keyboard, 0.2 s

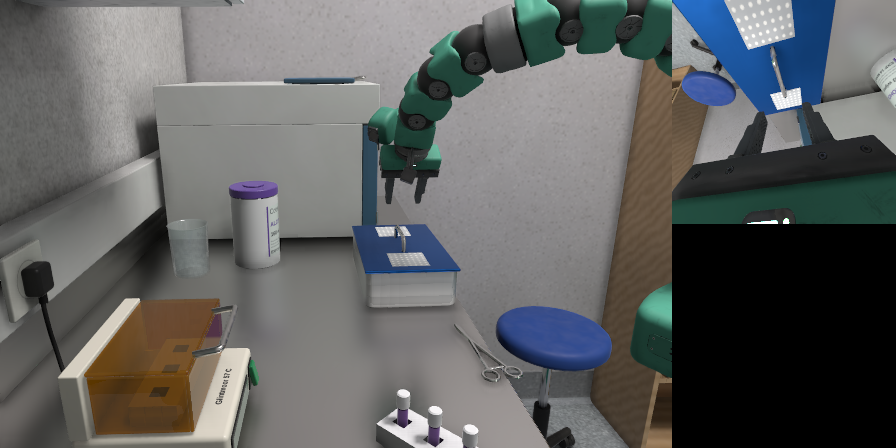R 138 247 1016, -3 86 52, -100 0 -6, 50. Camera 438, 0 29 96, 100 1 0

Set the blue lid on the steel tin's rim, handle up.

> d1 r2
